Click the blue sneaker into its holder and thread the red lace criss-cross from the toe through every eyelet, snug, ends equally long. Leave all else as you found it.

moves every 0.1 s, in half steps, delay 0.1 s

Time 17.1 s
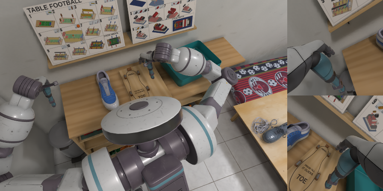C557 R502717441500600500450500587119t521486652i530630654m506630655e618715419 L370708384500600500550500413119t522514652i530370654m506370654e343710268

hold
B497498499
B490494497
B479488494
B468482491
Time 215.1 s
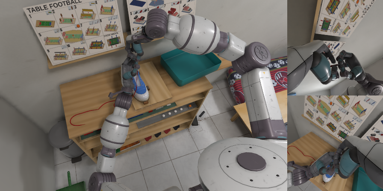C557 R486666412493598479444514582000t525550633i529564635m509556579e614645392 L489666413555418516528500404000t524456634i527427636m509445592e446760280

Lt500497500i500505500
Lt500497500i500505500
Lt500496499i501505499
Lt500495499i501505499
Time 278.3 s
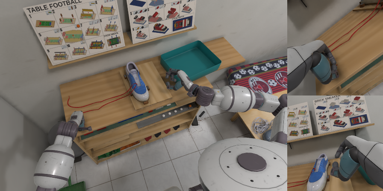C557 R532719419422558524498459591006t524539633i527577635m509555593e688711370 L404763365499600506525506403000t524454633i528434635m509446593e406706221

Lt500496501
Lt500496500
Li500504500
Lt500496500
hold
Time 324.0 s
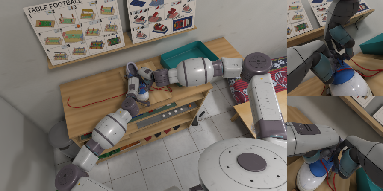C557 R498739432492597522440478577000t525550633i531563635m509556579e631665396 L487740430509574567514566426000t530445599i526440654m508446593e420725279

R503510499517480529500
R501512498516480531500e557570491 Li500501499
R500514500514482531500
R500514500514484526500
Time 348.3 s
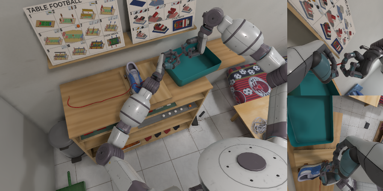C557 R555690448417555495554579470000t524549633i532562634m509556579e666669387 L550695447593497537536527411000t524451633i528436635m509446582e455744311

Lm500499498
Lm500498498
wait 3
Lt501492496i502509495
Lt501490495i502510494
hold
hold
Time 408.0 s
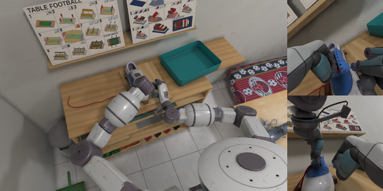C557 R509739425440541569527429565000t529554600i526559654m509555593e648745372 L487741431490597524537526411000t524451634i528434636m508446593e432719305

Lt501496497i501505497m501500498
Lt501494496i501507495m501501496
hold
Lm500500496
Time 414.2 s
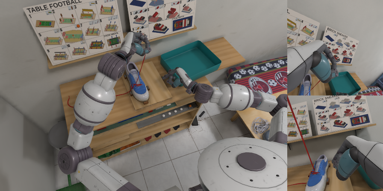C557 R531718423422558524498459591000t529554600i526559654m509555593e687712371 L504643413577549542536522409000t524450634i528435636m509444579e424706300

L512446491
L510448491
L504466495
L501488498
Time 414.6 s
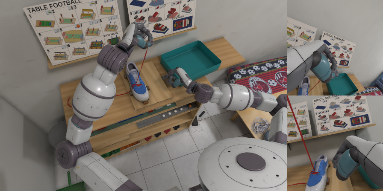C557 R531718423422558524498459591000t529554600i526559654m509555593e687712371 L506631411577549542536522409000t524450634i528435636m509444579e424698304

L500500500
hold
hold
hold
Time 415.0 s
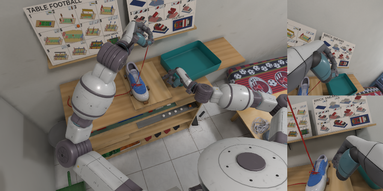C557 R530718423422558524498459591000t529554600i526559654m509555593e687712371 L506630410577549542536522409000t524450634i528435636m509444579e424696305

hold
hold
hold
hold
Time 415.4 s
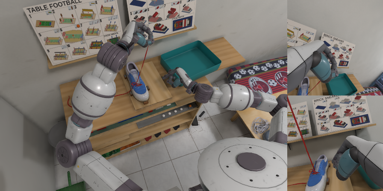C557 R531718423422558524498459591000t529554600i526559654m509555593e687712371 L506630410577549542536522409000t524450634i528435636m509444579e424696305

hold
hold
L503480497
L506458494
L510446491
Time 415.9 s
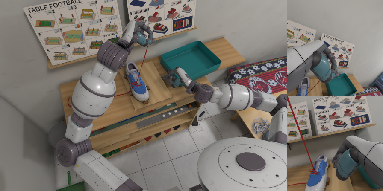C557 R530718423422558524498459591000t529554600i526559654m509555593e687712371 L507627410577548542536522409000t524450634i528435636m509444579e425696305

L510450491
L506462494
L503474497
L503482499
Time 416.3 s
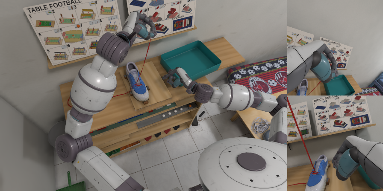C557 R531718423422558524498459591000t529554600i526559654m509555593e687712371 L509618408577549542536522409000t524450634i528435636m509444579e426689308

L503486499
L503492499
L501498498
hold
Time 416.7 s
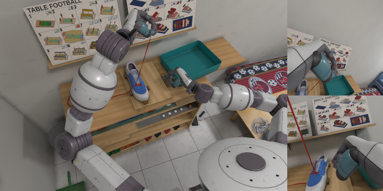C557 R531718423422558524498459591000t529554600i526559654m509555593e687712371 L509616408577549542536522409000t524450634i528435636m509444579e427687310

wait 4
L500496500
L501492498
hold
hold
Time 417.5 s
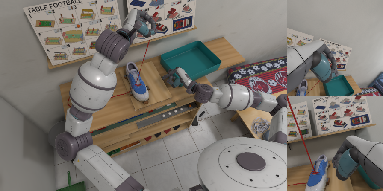C557 R531718423422558524498459591000t529554600i526559654m509555593e687712371 L509615408577549542536522409000t524450634i528435636m509444579e427686310

hold
hold
hold
hold
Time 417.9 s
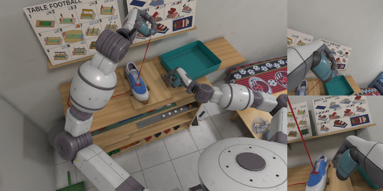C557 R531718423422558524498459591000t529554600i526559654m509555593e687712371 L509615408577549542536522409000t524450634i528435636m509444579e427686310

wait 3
L442508501494498500500e479500471
L385516501489496500500e463504449
L351520500489496500500e463508444
L351522500487496500500e468508448
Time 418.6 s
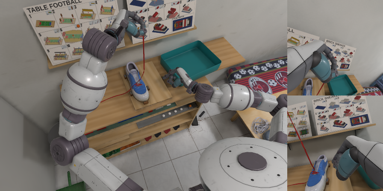C557 R531718423422558524498459591000t529554600i526559654m509555593e687712371 L494617408576551541538517409000t524450634i528435636m509444579e423686305

L360522501487496500500e472500454
L361522501487496502500e476496460
L361522501489496502500e481494465
L360524499489496502500e483490471
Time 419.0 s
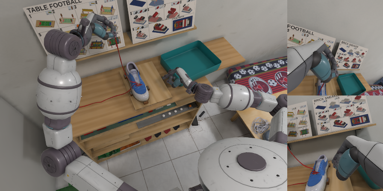C557 R531718423422558524498459591000t529554600i526559654m509555593e687712370 L464622408575554538540509409000t524450634i528435636m509444579e417687295

L363530498489496502500e485492471
L367540497490496503500e486496474
L372554495494498504500e484504467
L377566492495498507500e487514470
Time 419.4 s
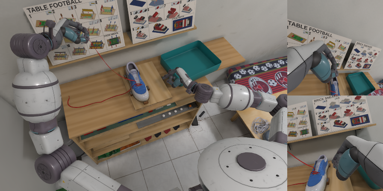C557 R531718423422558524498459591000t529554600i526559654m509555593e687712370 L436629408573558536542503409000t524450634i528435636m509444579e414685289

L380572491495498509500e490516473
L388578492497500509500e490516473
L403584491497498508500
L422594491497496508500
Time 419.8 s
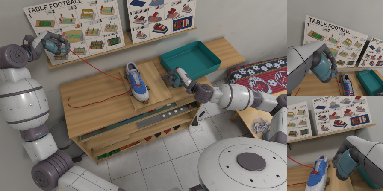C557 R531718423422558524498459591000t529554600i526559654m509555593e687712370 L411645406570562534541504409000t524450634i528435636m509444579e411688283

L451604493497494508500
L476614496497490508500
L492620497497490508500
L499622497500490506500e494560440
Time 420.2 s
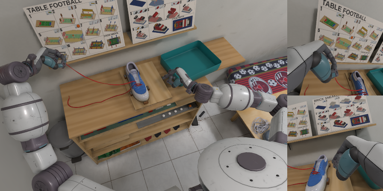C557 R531718423422558524498459591000t529554600i526559654m509555593e687712370 L402667405565567537546504411000t524450634i528435636m509444579e410698275

L501622496500490506500
L501624496498490506500
L501622496498490506500
L501622498498490506500
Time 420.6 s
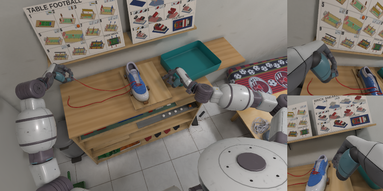C557 R531718423422558524498459591000t529554600i526559654m509555593e687712370 L402693404559570541552505415000t524450634i528435636m509444579e409710263

L501622498500490506500
L501622496499490508500e506538453
L499616496497488508500
L497602497497484509500
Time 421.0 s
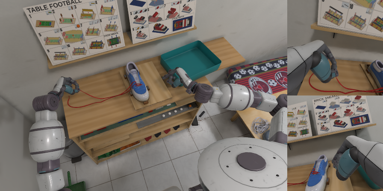C557 R531718423422558524498459591000t529554600i526559654m509555593e687712370 L401719404552573544558508419000t524450634i528435636m509444579e411720253

L494574500495472515500
L489544502494460521500
L487526506493454525500
L486522510493452525500
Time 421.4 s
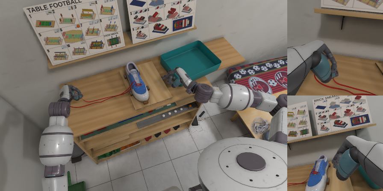C557 R530718423422558524498459591000t529554600i526559654m509555593e687712370 L399733404533579551574513433000t524450634i528435636m509444579e411724248

L485524518490460522500
L484528526487470519500
L484530533486476516500
L485532535486478516500
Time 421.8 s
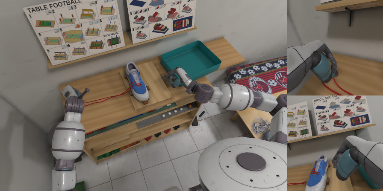C557 R531718423422558524498459591000t529554600i526559654m509555593e687712371 L394739408508586551586520453000t524450634i528435636m509444579e414729254

L487534536486478516500
L487532536486478516500
L487534536486478516500e524504570
L486532538486478516500
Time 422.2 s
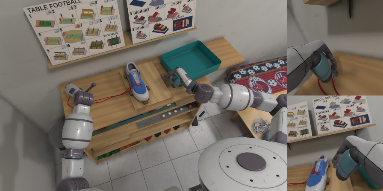C557 R531718423422558524498459591000t529554600i526559654m509555593e686712371 L391747415492590542590525464000t524450634i528435636m509444579e419732268

L491532537484480515500
L493530536485480514500
L498524535483484513500
L500522536481486512500
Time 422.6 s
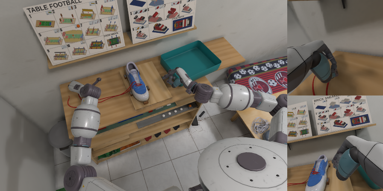C557 R531718423422558524498459591000t529554600i526559654m509555593e686712371 L388754422478593530592530474000t524450634i528435636m509444579e425733282

L500522536479488512500
L501520532481490510500
L501512520487494508500t501494496i501506495m500501503
L502504507t501502498i500497498m500502509
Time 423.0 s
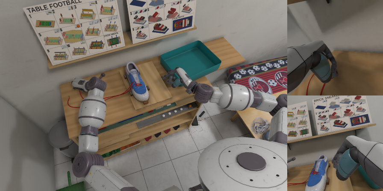C557 R531718423422558524498459591000t529554600i526559654m509555593e686712371 L388759428469594515591534476000t524450634i528435636m509444579e432731297

Lt500508500i499491499m500501509
Lt500509500i499490500
Lm500500503
Lt500503500m500500505
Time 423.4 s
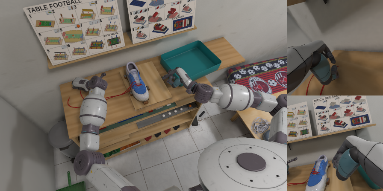C557 R531718423422558524498459591000t529554600i526559654m509555593e687712371 L388759429468594514591534476001t524458633i527426635m509445588e434730299

Li500500501
Li500501500
Lt500499500
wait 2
L500478500t500503500i499497500
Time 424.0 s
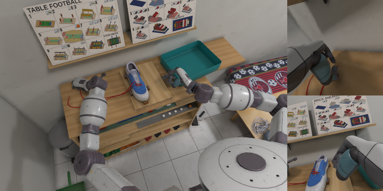C557 R531718423422558524498459591000t529554600i526559654m509555593e687712370 L388759429468594514591534476003t524459633i527425635m509445593e434730299

L500456500e492480504
L500442500e490474505
L500450500i500499500e492478506
L502470501
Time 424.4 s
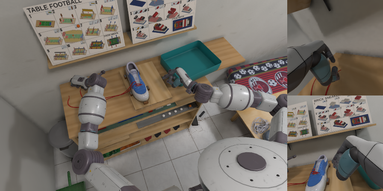C557 R531718423422558524498459591000t529554600i526559654m509555593e687712370 L388751429468594514591534476007t524461633i526422635m509445593e432727299

hold
hold
hold
L477508470495502490500
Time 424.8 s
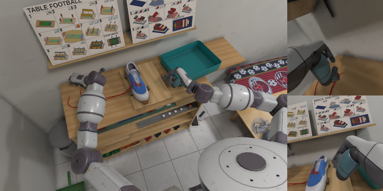C557 R531718423422558524498459591000t529554600i526559654m509555593e687712370 L388747429468594514591534476007t524462633i526422635m509445593e432726300

L455514441490504480500
L440518425488506474500
L443518427488508474500e462488446
L445518429488506474500e465484449
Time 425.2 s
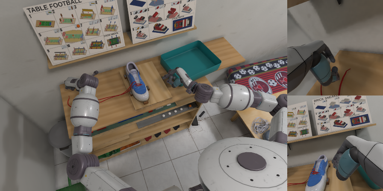C557 R531718423422558524498459591000t529554600i526559654m509555593e687712370 L381750419479597509593522472007t524462633i526422635m509445593e427726293

L449516435487506476500
L466510458493504485500
hold
hold
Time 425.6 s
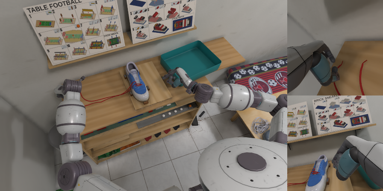C557 R531718423422558524498459591000t529554600i526559654m509555593e687712370 L372753406495600502594506467007t524462633i526422635m509445593e421723284

L502498501
Ri500501500
Rt500501509i498511503
Rt498492533i496533505
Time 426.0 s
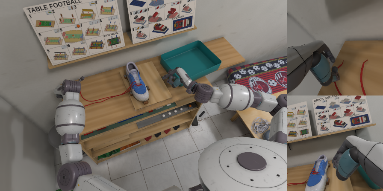C557 R531718423422558524498459591000t529554600i526559654m509555593e687712370 L372753406495600502594506467007t524462633i526422635m509445593e421723284

Rt494464552i496549504
Rt493441543i497557497
Rt495441520
Rt498465501i500525494
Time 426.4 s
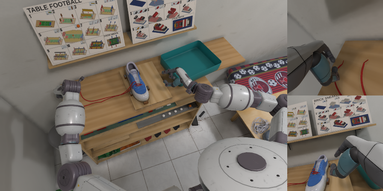C557 R531718423422558524498459591036t524524652i522605658m509555593e687712370 L372753406495600502594506467007t524462633i526422635m509445593e421723284

Rt499484497
hold
Ri500504499
Rt500501500i500498500 L499502504498496499500
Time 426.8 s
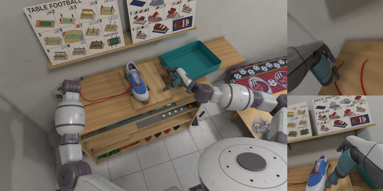C557 R531718423422558524498459591083t521487652i522625654m509555593e687712370 L372753406495600502594506467007t524462633i526422635m509445593e421723284

Rt500505501i500494500 L497506514500478500500
Rt500508501i500491500 L496510528500458500500
Rt500510501i500491499 L496514535499448502500
Rt500511500i500491499 L496514535499448502500
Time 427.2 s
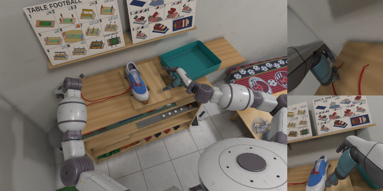C557 R530718422422558524498459591075t522491653i522618655m509555593e686712370 L371755408496600502598505481007t524462633i526422635m509445593e425723291

Rt500511500i500490500 L498520523499464502500
Rt500511500i500489496 L499524510499482502500
Rt500510500i501489491 L497526501
Rt500510496i502490486 L500524500
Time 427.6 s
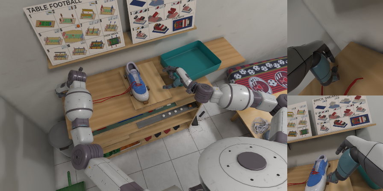C557 R531718423422558524498459591055t522505653i522605654m509555593e687712370 L371759413496600500600504507007t524462633i526422635m509445593e433720305

Rt501511489i502491485 L502522501
Rt502511484i502491490 L500518500
Rt502508485i502491495 L500510500
Rt501507490i501490499
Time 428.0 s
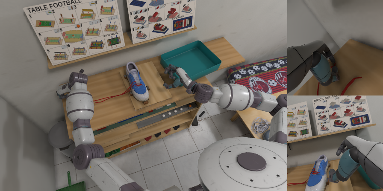C557 R531718423422558524498459591033t523519643i524591636m509555593e687712370 L371763414495600500600505508007t524462633i526422635m509445593e434722305

Rt500508495i501490500
Rt500510498i500495500 Lt500500501
Ri501495500
Rt500506500 L498504499
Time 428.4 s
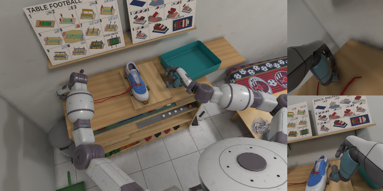C557 R531718423422558524498459591018t524529633i526580635m509555593e687712370 L371763413495600500600505508007t524461633i526422635m509445593e434722305

Rt500507500
Rt500498499i500498499 Lt500501501
Rt500501498i500496498m500500497
Rt500499500i499500500m500500501 Lt500500501i500501500
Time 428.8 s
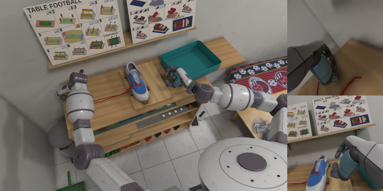C557 R531718423422558524498459591009t524536633i527577635m509555593e687712370 L371763413495600500600505508007t524461633i526422635m509445593e434722305

Rt500503501i500501501m500500501 Lt500496500i500504500
Rt500503501 Lt500495500i501505500
Rt500502499i500498499m500500499 Li501505500
Rt500501500i500501500m500500499 Lt500497500i501505500
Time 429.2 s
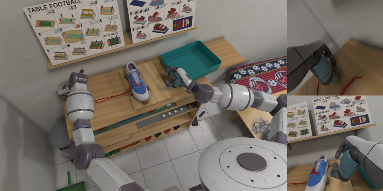C557 R531718423422558524498459591008t524537633i526577635m509554593e687712370 L371763413495600500600505508003t524459633i527425635m509445593e434722305

Rt500501500i500501500m500500501 Lt500498500i500505500
Rm500500501 Lt500497500i500505500
Lt500497500i500505500
Lt500496500
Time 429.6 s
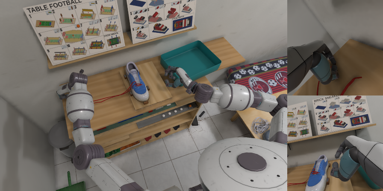C557 R531718423422558524498459591007t524538633i526577635m509554593e687712370 L371763413495600500600505508000t524456633i527431635m509445593e434722305

Lt500496500
Lt500496500i501504499
Lt500496500
Lt500495500
Lt500498499i500502499
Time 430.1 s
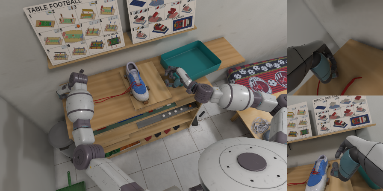C557 R531718423422558524498459591007t524539633i526577635m509554593e687712370 L371763413495600500600505508000t524452634i528434636m509445593e434722305

Lt500496498i500504498m500500497
Lt501496497i501505497m500501496
Li501505498
Lm500500496
Lm500500496
Lm500500496
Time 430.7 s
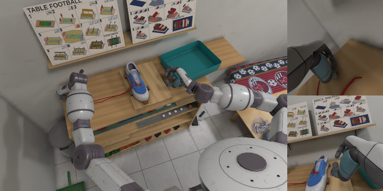C557 R531718423422558524498459591007t524539633i526577635m509554593e687712370 L371763413495600500600505508000t524452633i528435635m509446588e434722305

Lm500500496
Lt500495498m500500496
R505496504495488496500 Lt501492496i501507496m500500496
R511486510489474490500 Lt501490495i502509495m500499497
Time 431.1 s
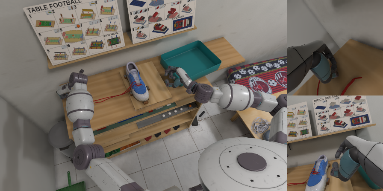C557 R531718423422558524498459591007t524539633i526577635m509554593e687712370 L371763413495600500600505508000t524452633i528435635m509446583e434722305

R517478517485466488500 L500498500m500499498
R517476517485464488500 L500490500t501490495m500499498
R516478514486466491500 L500484500e492488499
R513478511488470492500 L500480500i500509495
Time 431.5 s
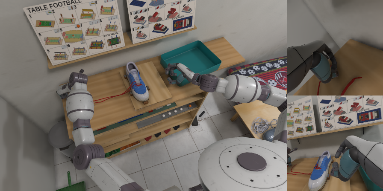C557 R533715424424565502476469592007t524539633i526578635m509554593e692699370 L371762413495600500600505508000t525451633i530435635m509445580e433722305

R513482511488474492500e502432507 L499480502
R512482513488474492500 L501480503
R512482515488474492500e490466511 L501478503
R510484514490474492500e485500512 L499476504
